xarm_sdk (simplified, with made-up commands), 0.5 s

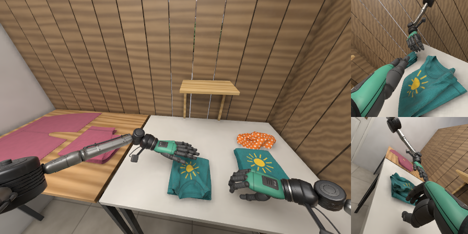R 379 -174 875, 13 41 -90, 29 85 43, 27, tips 15 26 124, 21 67 125, 4 68 125, -13 67 122, -27 70 109. L 479 63 866, 0 -44 -90, -1 90 -44, 29, tips 55 -104 74, 27 -143 97, 4 -153 102, -18 -145 97, -40 -123 85. Base. Camera 135 14 1343, 83 13 -54, 15 -99 -2
right.set_servo_cartesian([378.6, -173.6, 875.1, 154.3, -0.6, 161.4])
right.set_gripper_position(237)
right.move_thumb(14.7, 25.8, 124.2)
right.move_index(20.8, 67.4, 125.4)
right.move_middle(4.2, 67.8, 125.1)
right.move_ring(-12.7, 67.4, 121.9)
right.move_little(-27.4, 69.8, 109.0)
left.set_servo_cartesian([479.3, 62.8, 865.7, -153.9, -0.3, -179.8])
left.set_gripper_position(258)
left.move_thumb(55.4, -104.0, 74.4)
left.move_index(27.0, -142.8, 97.3)
left.move_middle(4.1, -153.4, 102.1)
left.move_ring(-17.8, -145.1, 97.4)
left.move_little(-39.8, -122.5, 84.8)
base.move(0.0, 0.0, 0.0)

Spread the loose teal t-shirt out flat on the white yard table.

right.set_servo_cartesian([384.6, -124.3, 878.2, 150.9, -0.8, 174.8])
right.move_thumb(14.8, 25.6, 123.7)
right.move_index(21.2, 67.4, 125.0)
right.move_middle(4.3, 67.7, 125.1)
right.move_little(-28.0, 69.6, 109.5)
left.set_servo_cartesian([413.5, 70.4, 882.4, -165.5, -0.5, -179.7])
left.set_gripper_position(253)
left.move_thumb(54.5, -104.1, 74.8)
left.move_index(27.1, -143.0, 97.2)
left.move_middle(4.3, -152.9, 102.4)
left.move_ring(-18.0, -145.0, 97.3)
left.move_little(-39.7, -122.2, 85.4)
